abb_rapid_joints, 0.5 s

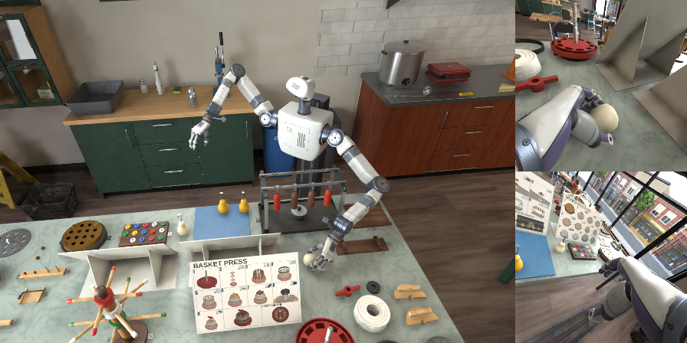R joints 11 131 -14 121 86 -26 49, 499 -419 297, 26 -2 -97, 96 -8 26, 78, tips 15 0 125, 24 93 126, 7 93 126, -10 40 66, -21 39 60. L joints 31 59 -36 85 -118 32 -118, 661 385 34, 37 -60 -70, -85 -53 0, 62, tips 16 -8 125, 21 -85 126, 4 -86 126, -12 -94 122, -28 -95 107. Torso joints 653. Base. Camera 1522 712 1274, -64 -46 -62, -57 82 -3
T_ROB_R: MoveAbsJ [11.1,130.9,-14.3,121.0,86.5,-25.8,49.2], vmax, fine, tool0;
T_ROB_R: g_MoveTo 77.9;
T_ROB_R: Set_thumb [14.9,0.4,124.6];
T_ROB_R: Set_index [23.5,93.2,125.7];
T_ROB_R: Set_middle [6.6,93.3,125.7];
T_ROB_R: Set_ring [-9.9,40.3,65.8];
T_ROB_R: Set_little [-21.3,38.7,59.7];
T_ROB_L: MoveAbsJ [31.2,59.3,-35.9,85.2,-118.1,31.6,-117.7], vmax, fine, tool0;
T_ROB_L: g_MoveTo 62.2;
T_ROB_L: Set_thumb [16.0,-8.3,124.9];
T_ROB_L: Set_index [21.1,-84.8,126.2];
T_ROB_L: Set_middle [3.9,-86.1,125.6];
T_ROB_L: Set_ring [-12.0,-94.3,121.6];
T_ROB_L: Set_little [-27.8,-95.1,107.0];
Set_torso [653.3];
Set_base [0.0,0.0,0.0];

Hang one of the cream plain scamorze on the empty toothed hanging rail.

T_ROB_R: Set_thumb [14.8,0.4,124.6];
T_ROB_R: Set_index [23.6,93.2,125.9];
T_ROB_R: Set_ring [-9.9,40.4,65.7];
T_ROB_R: Set_little [-21.1,38.7,59.7];
T_ROB_L: g_MoveTo 36.7;
T_ROB_L: Set_thumb [18.7,-25.0,123.5];
T_ROB_L: Set_index [20.9,-65.2,124.1];
T_ROB_L: Set_middle [3.8,-66.7,124.5];
T_ROB_L: Set_ring [-12.1,-94.1,121.6];
T_ROB_L: Set_little [-27.8,-95.7,106.2];
Set_base [0.1,-0.1,0.0];
